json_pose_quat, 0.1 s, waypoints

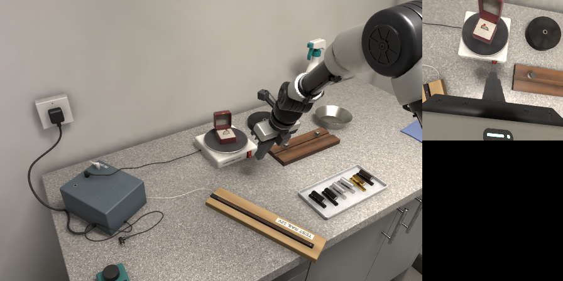R 629 -50 56, 39 0 -92, 0 -100 0, 0. Camera -14 499 713, 70 -41 -59, -50 -87 1
{"arm": {"position": [0.629, -0.050, 0.056], "rotation": [0.001, -0.980, -0.001, -0.201], "gripper": 0.000}}

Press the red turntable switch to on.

{"arm": {"position": [0.596, -0.050, 0.109], "rotation": [0.000, -0.980, -0.001, -0.198], "gripper": 0.032}}
